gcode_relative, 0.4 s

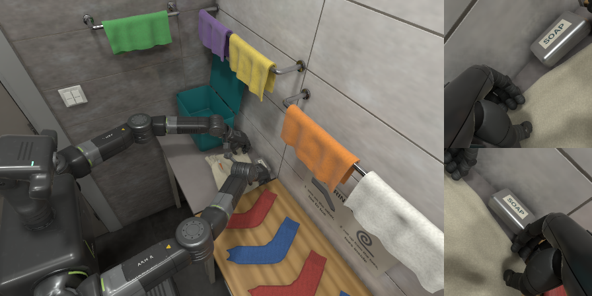R 724 46 858, 3 10 -99, 97 25 5, 26, tips 15 26 125, 21 67 125, 4 67 125, -13 67 121, -28 70 109. L 750 221 857, 6 4 -100, -98 21 -5, 26, tips 15 -27 124, 21 -67 125, 4 -67 125, -12 -68 122, -28 -69 109. Base. Camera 310 -476 1755, 30 61 -73, 90 -44 0

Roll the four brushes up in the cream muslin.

T1 G91 G1 X-0.9 Y0.8 Z-4.4
T2 G91 G1 X-0.5 Y-0.1 Z-4.0 A0.0 B0.0 C0.0 S25.4
